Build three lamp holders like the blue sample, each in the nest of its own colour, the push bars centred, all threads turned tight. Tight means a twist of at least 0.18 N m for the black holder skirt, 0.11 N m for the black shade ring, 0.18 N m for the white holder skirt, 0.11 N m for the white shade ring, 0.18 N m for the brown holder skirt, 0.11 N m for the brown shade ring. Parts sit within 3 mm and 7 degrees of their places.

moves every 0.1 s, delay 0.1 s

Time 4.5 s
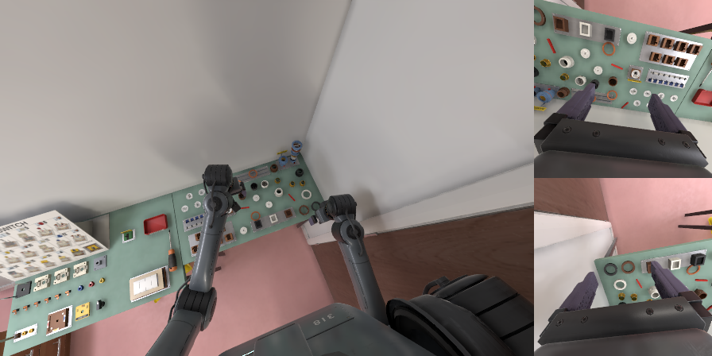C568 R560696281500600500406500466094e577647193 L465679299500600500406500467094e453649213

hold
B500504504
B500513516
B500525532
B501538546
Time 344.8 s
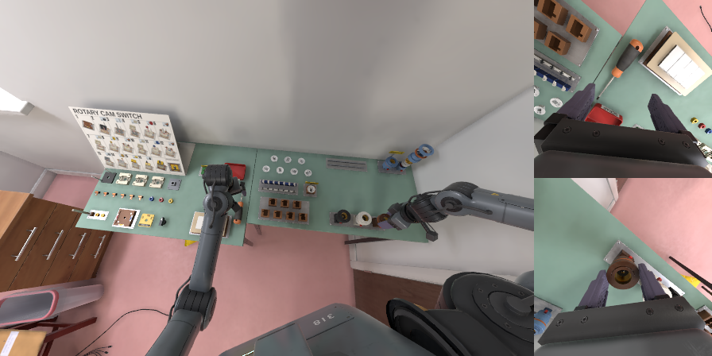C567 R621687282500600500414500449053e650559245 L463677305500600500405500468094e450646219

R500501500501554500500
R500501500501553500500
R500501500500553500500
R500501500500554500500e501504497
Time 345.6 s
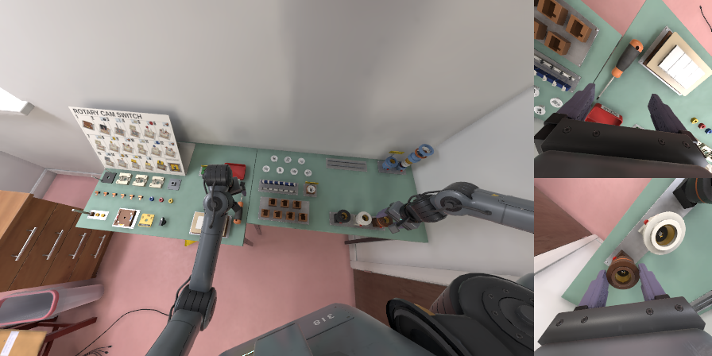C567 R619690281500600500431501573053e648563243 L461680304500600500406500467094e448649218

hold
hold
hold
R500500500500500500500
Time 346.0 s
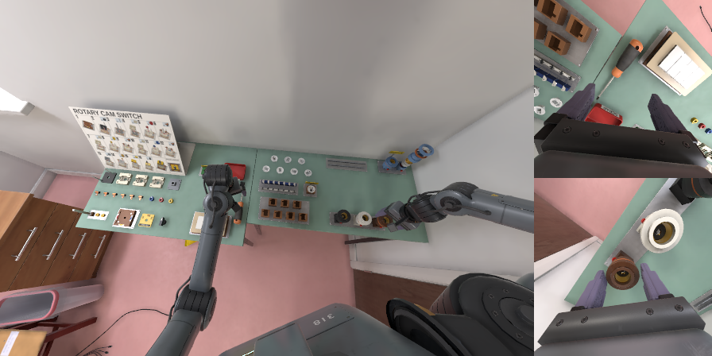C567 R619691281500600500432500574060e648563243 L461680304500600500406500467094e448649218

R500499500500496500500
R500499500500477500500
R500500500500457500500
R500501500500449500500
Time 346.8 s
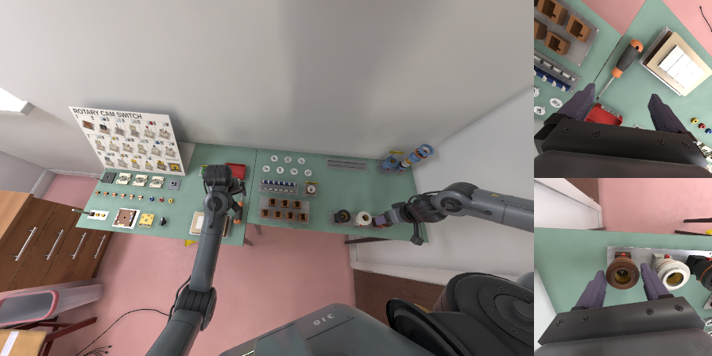C567 R619691281500600500405500468060e647562245 L461679303500600500406500467094e448649218

R500500500500447500500
R500500500500447500500e500500500
R500500500500446500500
R500500500500446500500
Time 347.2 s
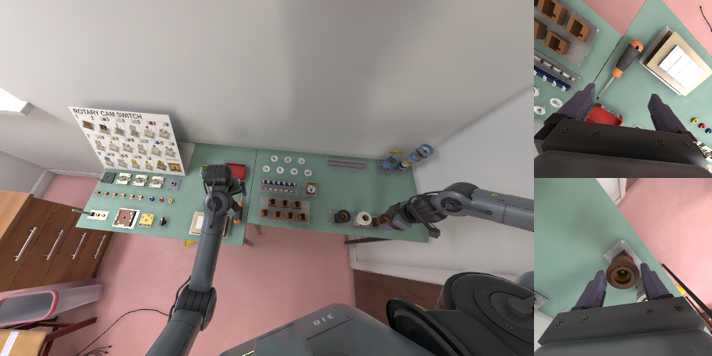C567 R621688282500600500458500409060e650559246 L463677305500600500405500468094e450646219

R500500499500446500500
R500500500500447500500
R500500500500447499500
R500500500500446500500e500501500
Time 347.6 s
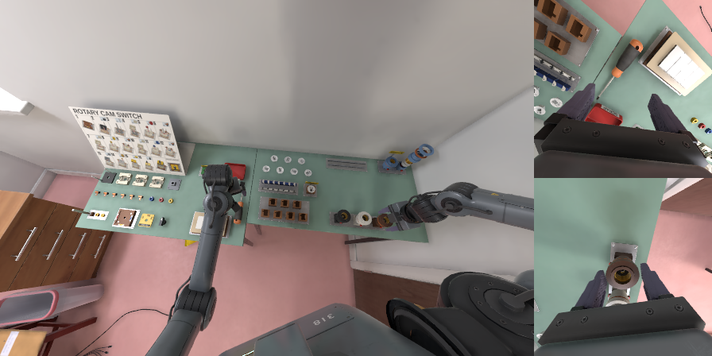C567 R619691281500600500538500408060e647560247 L461679304500600500406500467094e448649218

R500500500500446500500
R500500500500447500500
R500500500500447500500
R500500501500446500500
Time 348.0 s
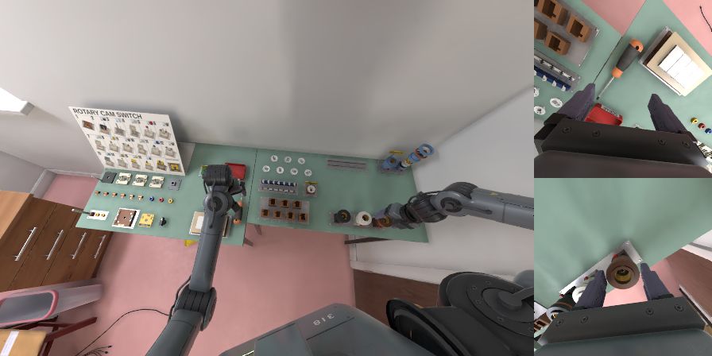C567 R619691281500600500593500464060e647560247 L461679304500600500406500467094e448649218

R500500500500446500500
R500500500500447500500
R500500499500447500500e500500500
R500500500500447500500
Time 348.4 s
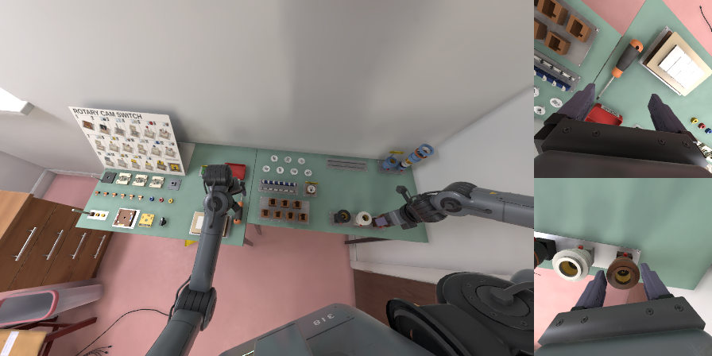C567 R619691281500600500590500544060e646559248 L461679304500600500406500467094e448649218

R500500500500446500500
R500500500500446500500
R500500500500446500500
R500500500500446500500e500500500
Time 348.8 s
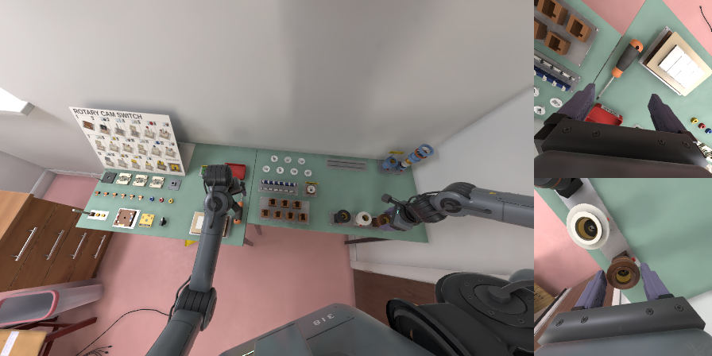C567 R621688282500600500530500595060e648556250 L463677305500600500405500468094e450646219

R500500500500450500483
R500500500500466500500
R500500500500483500500
R500500500500493500500
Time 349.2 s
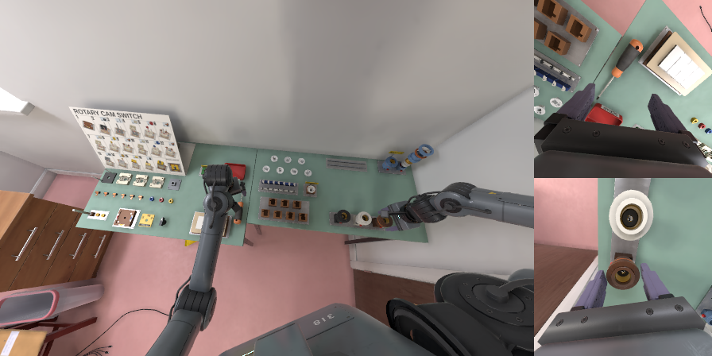C567 R619691281500600500477500597054e646559249 L461680304500600500406500467094e448649218

hold
hold
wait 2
R500500500500523500500
R500500500500546500500
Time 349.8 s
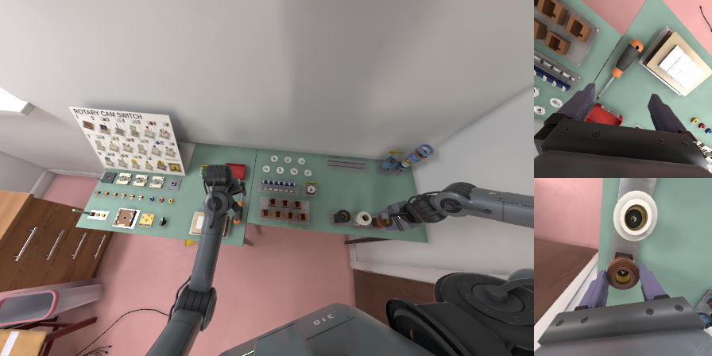C567 R619691281500600500479500598053e646559249 L461680304500600500406500467094e448649218

R500500500500553500500
R500500500500553500500
R500500500500554500500e501503497
R500500500500554500500
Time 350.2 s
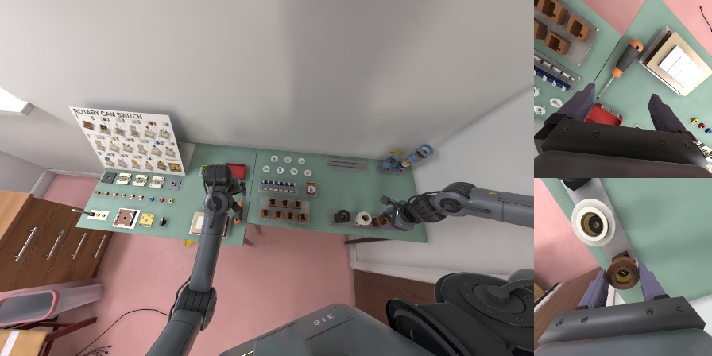C567 R621688282500600500548500588053e648556249 L463677305500600500405500468094e450646219

R500500500500554500500
R500500500500554500500
R499500500500554500500
R499500500500553500500e501504497
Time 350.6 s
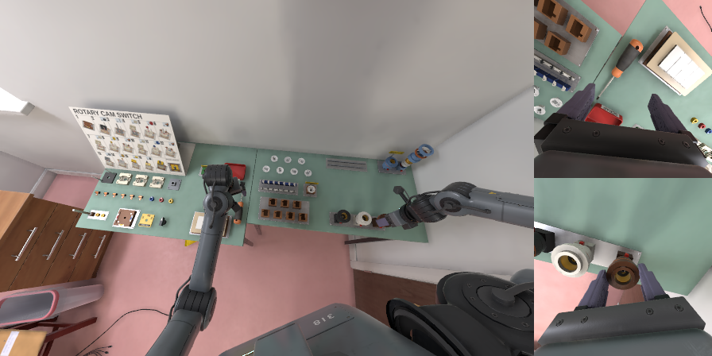C567 R622688282500600500599500515053e649557249 L463677305500600500405500468094e450646219

R499500500501553500500
R499500500501554500500
R500500500500554501500
R500501500500554501500
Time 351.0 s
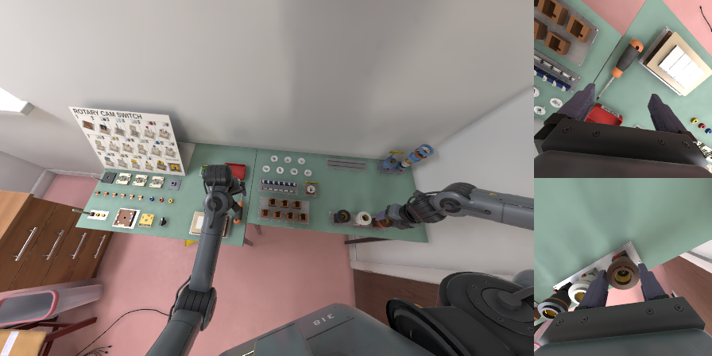C567 R619691281501600500579500438053e647561247 L461680304500600500406500467094e448649218

R499500500500554500500
R499500500500554500500e501503497
R499501500500553501500
R500501500500553501500
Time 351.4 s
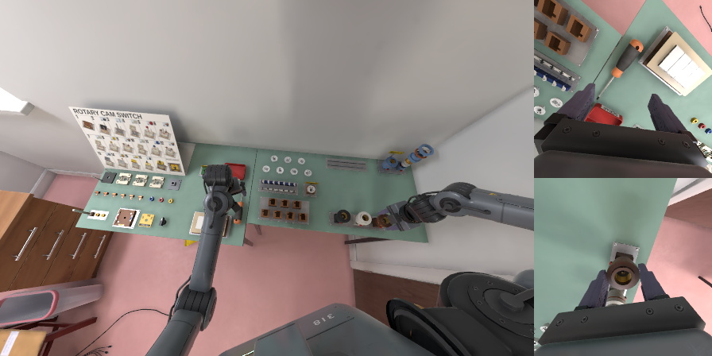C567 R619691281500600500509500400053e647561246 L461680304500600500406500467094e448649218

R499500500500554500500
R499500500500554500500
R499501500500554500500e501505497
R500501500500554500500
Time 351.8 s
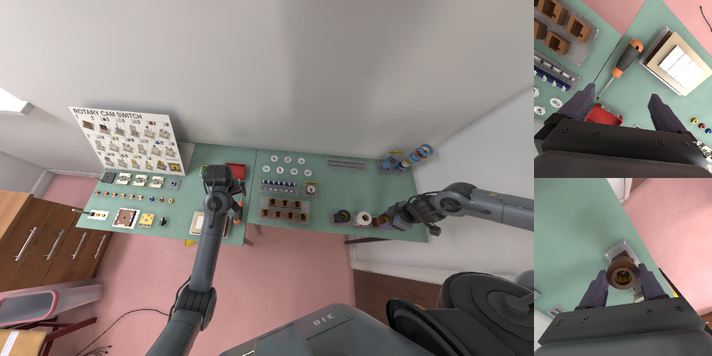C567 R619691281500600500441500419053e647562246 L461680304500600500406500467094e448649218

R500501500500554500500
R500501500500553501500
R500501500501553500500
R500501500500554500500
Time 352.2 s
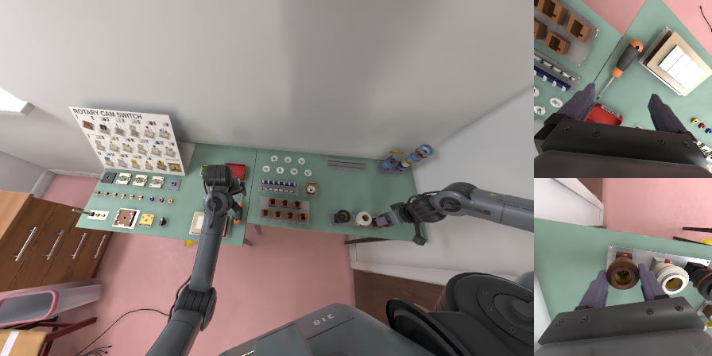C567 R621688282500600500400500499053e650560245 L463677305500600500405500468094e450646219

R500501500500554500500e501503497
R500501500500551500500
R500501500500535500500
R500500500500517500510
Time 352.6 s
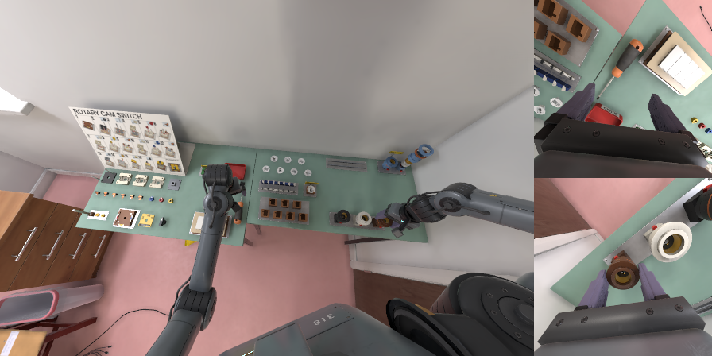C567 R621689282500600500427500568053e650561244 L463677305500600500405500468094e450646219

R500500500500506500508
hold
hold
hold
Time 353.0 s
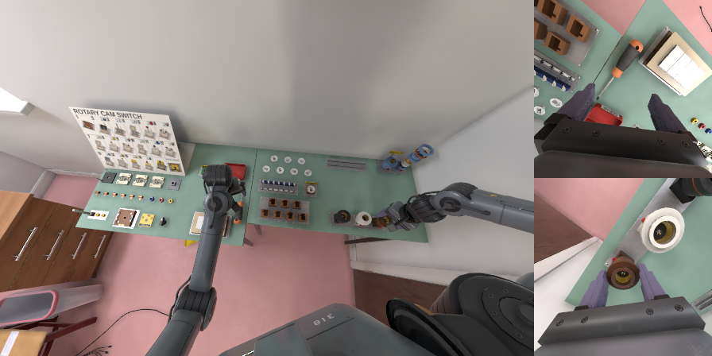C567 R619691281500600500433500574054e648564244 L461680304500600500406500467094e448649218

hold
R500500500500497500500
R500500500500480500500
R500500500500461500500
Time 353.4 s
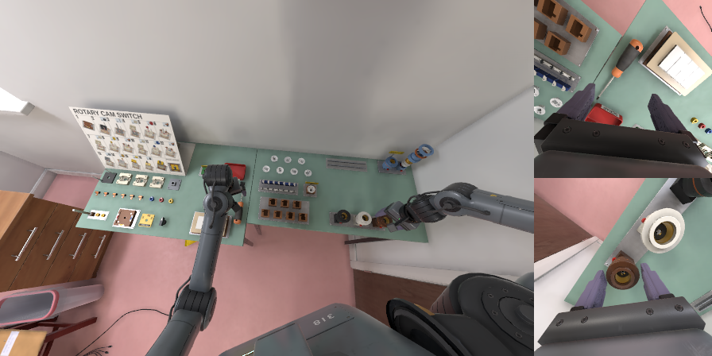C567 R619691281500600500429500570061e648563244 L461680304500600500406500467094e448649218

R500500500500453500500
R500500500500452500500e500500500
R500500500500451500500
R500500500500451500500
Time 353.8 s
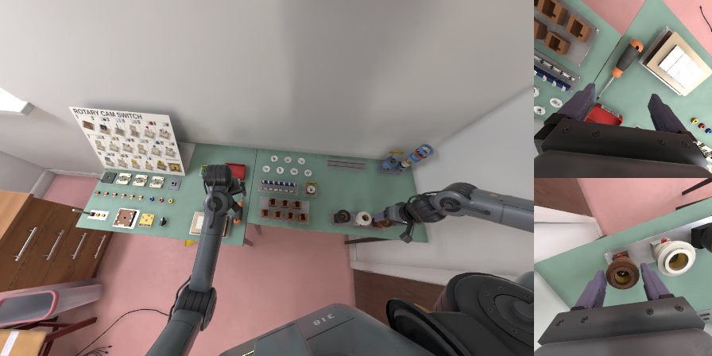C567 R621689282500600500400500508061e650560245 L463677305500600500405500468094e450647219

R500500500500451500500
R500500500500452500500
R500500500500452500500
R499500500500451500500e500502500
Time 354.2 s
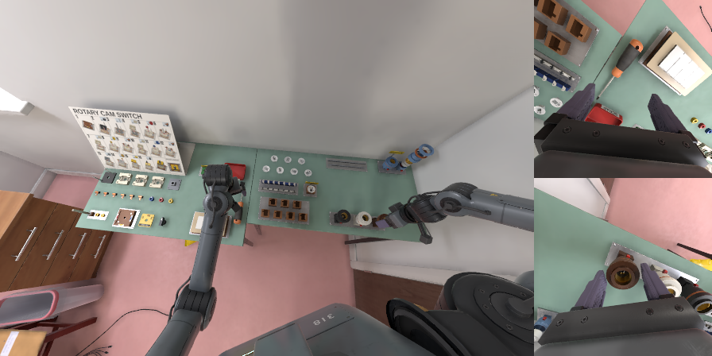C567 R622688282500600500421500439061e649559246 L463677305500600500405500468094e450646219

R500500500500451500500
R500500500500452500500
R500500500500452500500
R500500500500454500483
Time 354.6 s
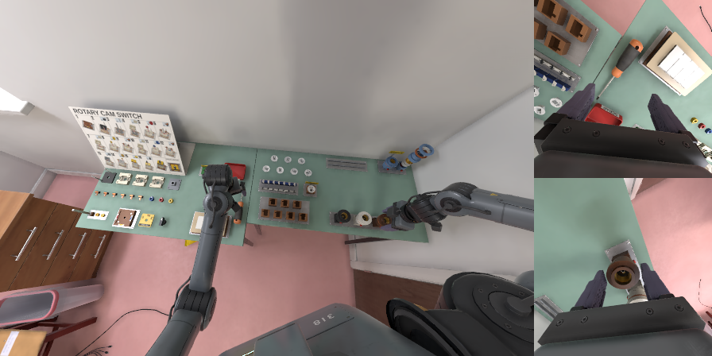C567 R619691281500600500484500401061e647561246 L461679304500600500406500467094e448649218

R500500500500468500500
R500500500500484500500
R500500500500493500500
hold
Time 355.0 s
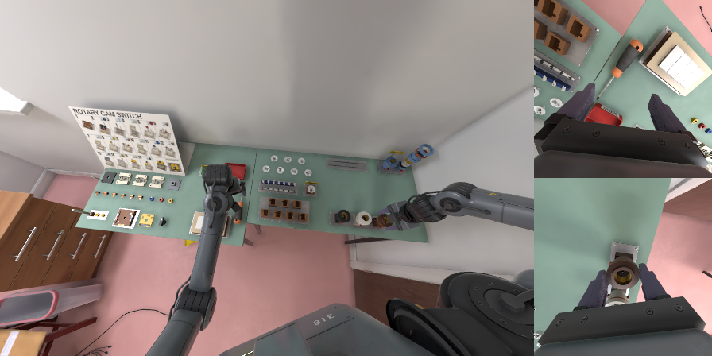C567 R619691281500600500525500403054e647561247 L461679304500600500406500467094e448649218

hold
hold
hold
R500500500500523500500
R500500500500545500500
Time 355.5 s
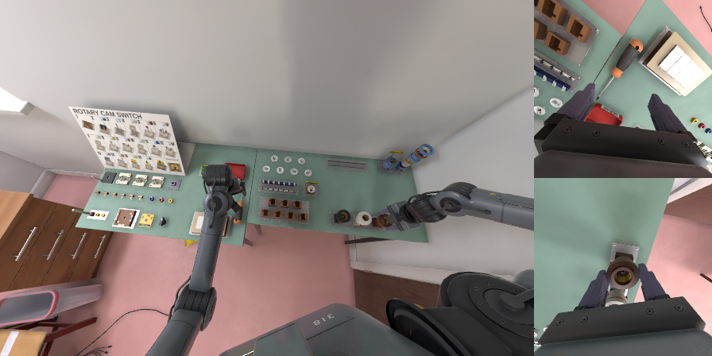C567 R619691281500600500512500401054e647561247 L461679304500600500406500467094e448649218

R500501500500552500500e501504497
R500501500500553500500
R500501500500553500500
R500501500500553500500
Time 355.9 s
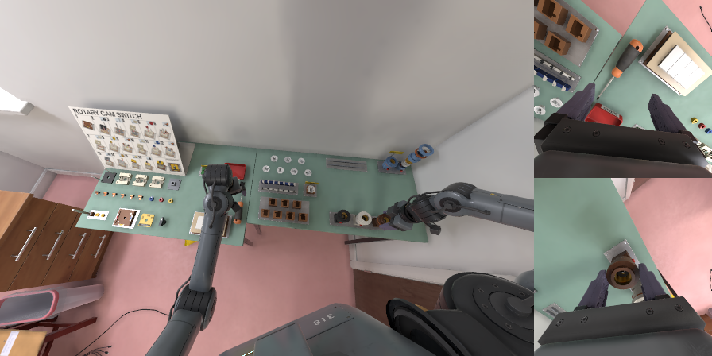C567 R619691281500600500437500422054e647562246 L461680304500600500406500467094e448649218

R500501500500553500500
R500501500500551500500
R499500500500540500500e501503497
R499500500500529500500
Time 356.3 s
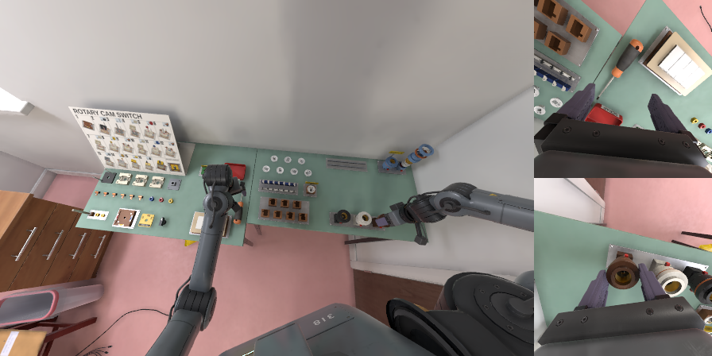C567 R622689282500600500401500485054e650560245 L463677305500600500405500468094e450646219

R499500500500524500500
R500500500500523501500
R500500500500523501500
R499500500500522500500
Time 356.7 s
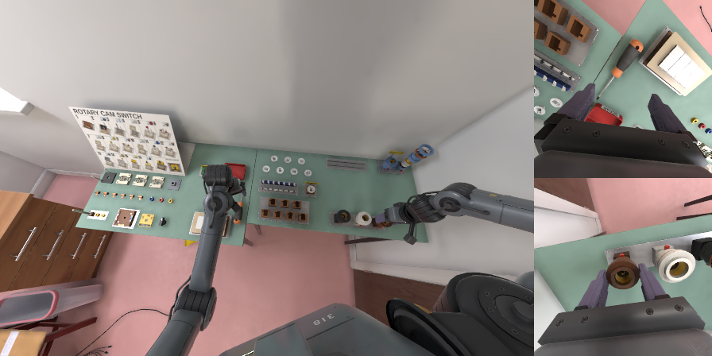C567 R622689282500600500402500519055e650560245 L463677305500600500405500468094e450646219

R499500500500515500500
hold
hold
R499500500500501500512
hold
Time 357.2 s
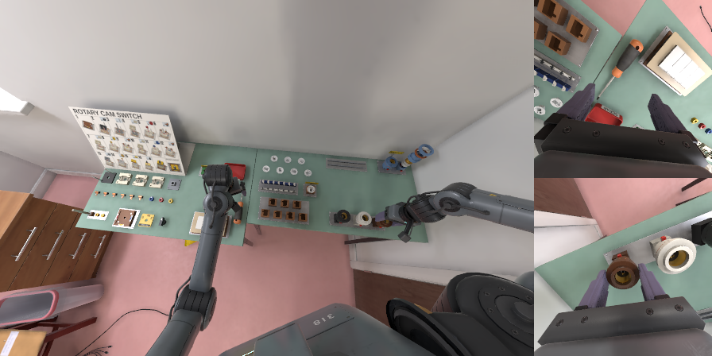C567 R621689282501600500405501531053e650560245 L463677305500600500405500468094e450646219

hold
hold
hold
hold
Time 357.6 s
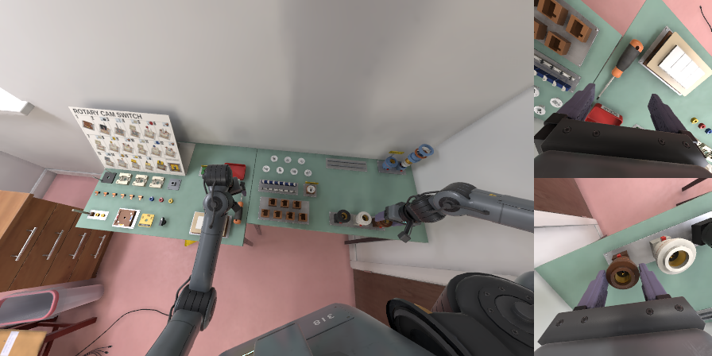C567 R619691281501600500405501530065e647563245 L461680304500600500406500467094e448649218

R501500499
hold
hold
hold
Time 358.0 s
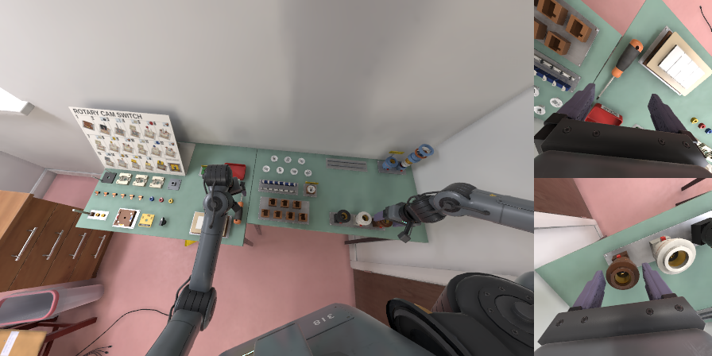C567 R621689282500600500405500532065e650560245 L463677305500600500405500468094e450646219

R500491500
R499480499500500500529
R497473497
R493471495e502489478
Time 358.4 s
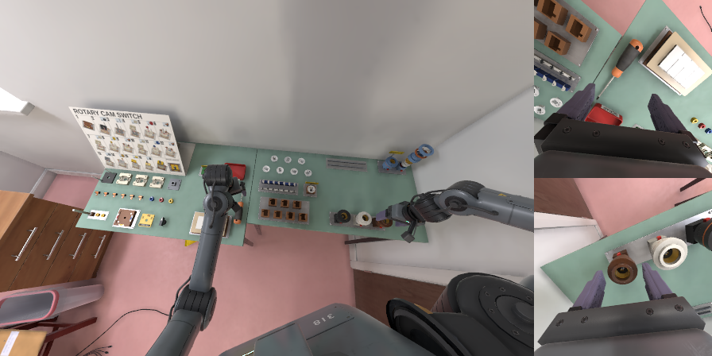C567 R621681281500600500405500532065e650557240 L463677305500600500405500468094e450646219

R488470491
R485470489500500501500
R486473490
R489479492
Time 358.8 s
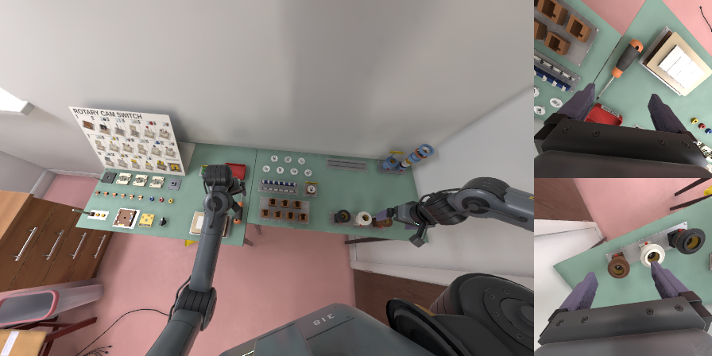C567 R613671276500600500405500531094e648554231 L461680303500600500406500467094e448649218

R494489495
hold
hold
hold
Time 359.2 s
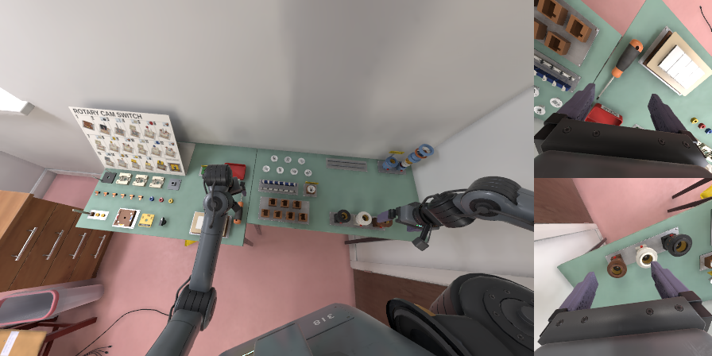C567 R611668275500600500405500531094e648553229 L461680304500600500406500467094e448649218

hold
hold
hold
hold
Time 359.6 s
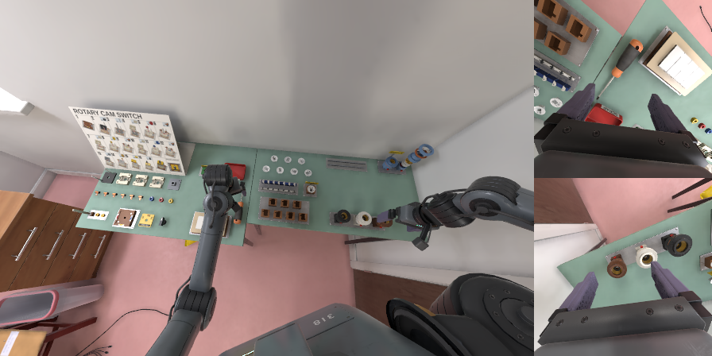C567 R611668275500600500405500531094e648553229 L461680304500600500406500467094e448649218

hold
hold
hold
hold
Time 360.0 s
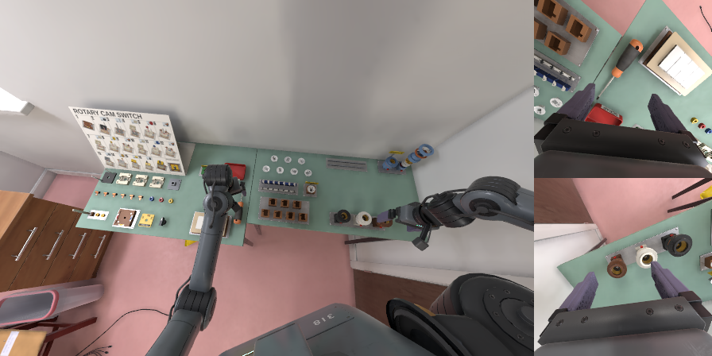C567 R611668275500600500405500531094e648553229 L461680304500600500406500467094e448649218

done
